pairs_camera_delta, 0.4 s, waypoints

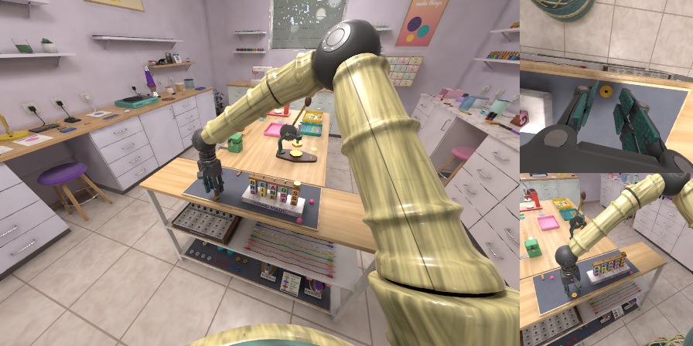R -200 70 766, 1 81 58, -88 -28 39, 38. Base. Head -12 36. Camera 578, 0 -81 -59

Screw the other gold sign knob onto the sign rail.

position x=+1 y=+32 z=+25 rotation rx=+0.1 ry=+0.0 rz=+0.1 | base forward=+0 left=+0 turn_left=+0.0
